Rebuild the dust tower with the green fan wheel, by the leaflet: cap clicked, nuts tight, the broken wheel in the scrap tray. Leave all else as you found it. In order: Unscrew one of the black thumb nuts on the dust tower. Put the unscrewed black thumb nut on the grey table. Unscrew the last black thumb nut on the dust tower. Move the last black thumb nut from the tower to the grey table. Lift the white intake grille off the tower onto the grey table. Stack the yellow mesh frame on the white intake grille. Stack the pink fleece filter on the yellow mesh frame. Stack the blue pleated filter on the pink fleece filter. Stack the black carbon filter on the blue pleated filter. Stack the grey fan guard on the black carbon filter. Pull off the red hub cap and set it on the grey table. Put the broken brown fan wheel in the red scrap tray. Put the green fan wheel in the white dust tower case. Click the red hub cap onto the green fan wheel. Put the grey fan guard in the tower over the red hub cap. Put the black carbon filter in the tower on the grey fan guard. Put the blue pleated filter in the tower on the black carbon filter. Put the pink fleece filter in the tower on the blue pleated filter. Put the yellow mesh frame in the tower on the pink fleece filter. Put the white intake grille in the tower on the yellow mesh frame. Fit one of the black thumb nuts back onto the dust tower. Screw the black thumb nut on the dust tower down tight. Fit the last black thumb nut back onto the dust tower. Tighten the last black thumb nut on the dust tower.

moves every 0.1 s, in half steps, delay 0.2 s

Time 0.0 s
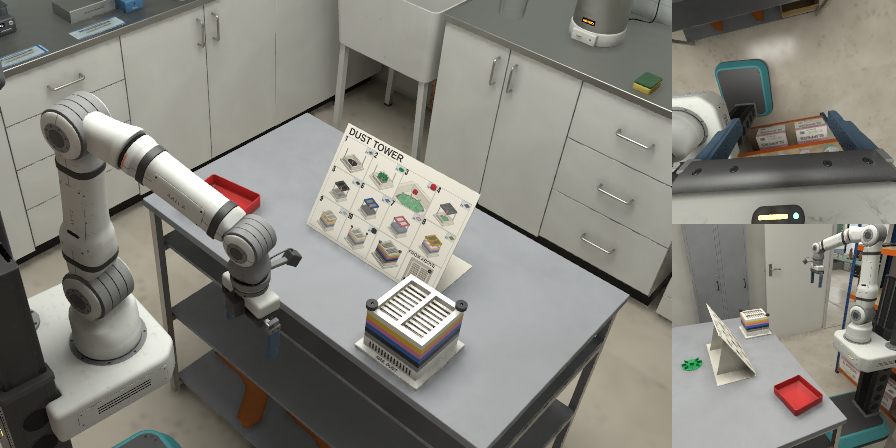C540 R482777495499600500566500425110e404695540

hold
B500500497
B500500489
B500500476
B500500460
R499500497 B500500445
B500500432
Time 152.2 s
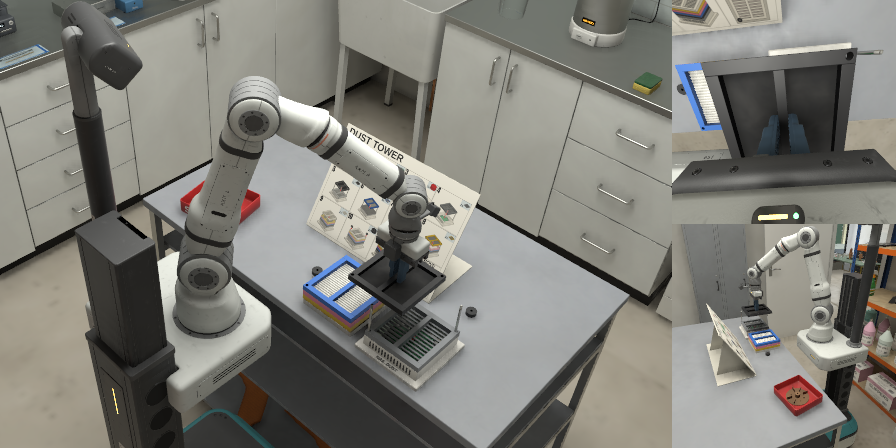C540 R560809566499600501574501433011e483700564

R528526475498500499500
R511514493
hold
R500500500
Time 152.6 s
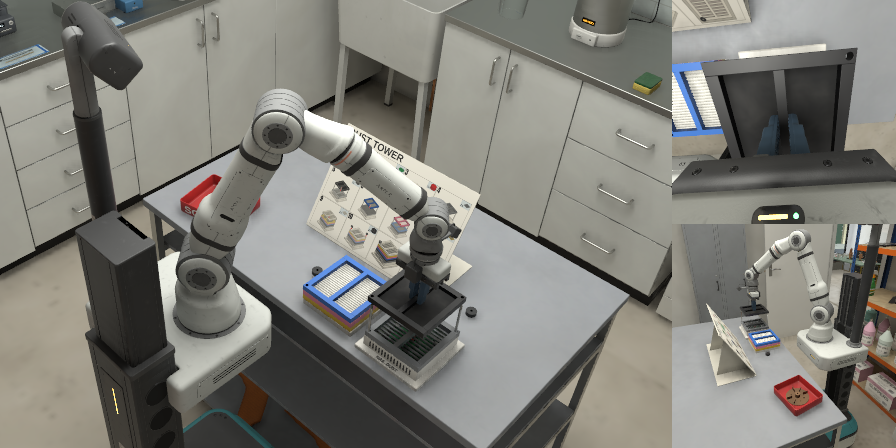C540 R568815559499600500574501433011e491703562

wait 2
R506494501
R512490503
R512496503
R511506502
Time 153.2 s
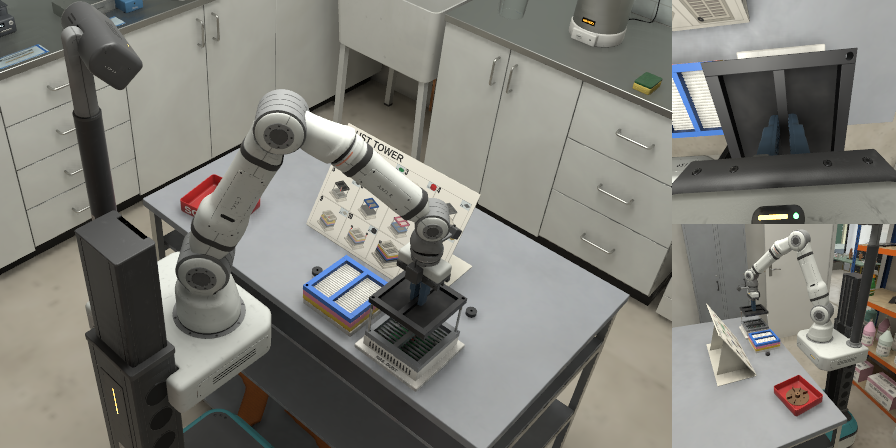C540 R569814559499600500574501433011e492703562

R506508501
hold
hold
hold
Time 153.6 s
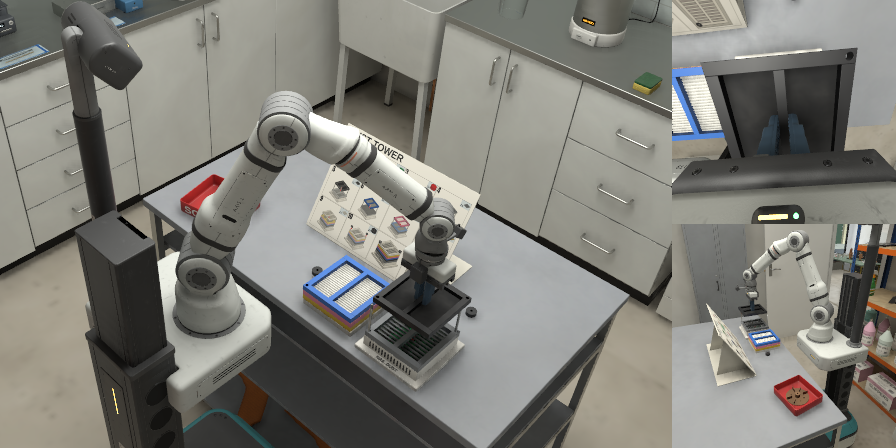C540 R571815559499600500574501433011e494704562

R501492503
R501488505
R504496509
R506508510
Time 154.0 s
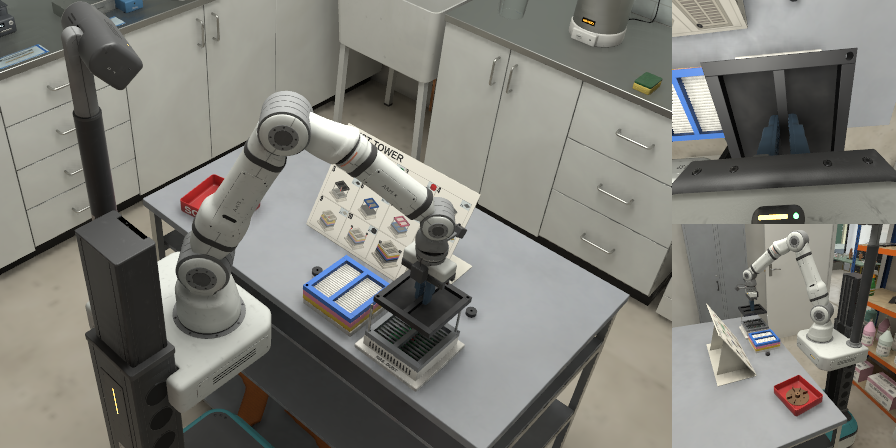C540 R571813560499600500574500433011e493704563

R505508507
hold
hold
hold
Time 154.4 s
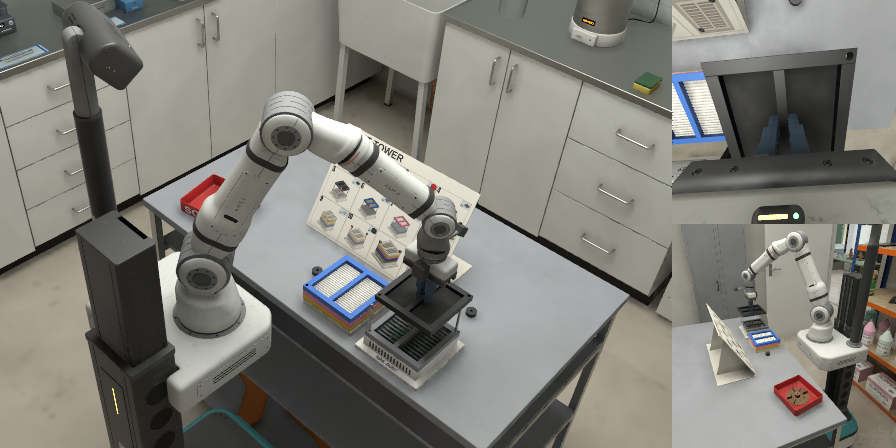C540 R571815562499600500574500433011e494704563

R506494501
R512490503
R513496501
R511506502
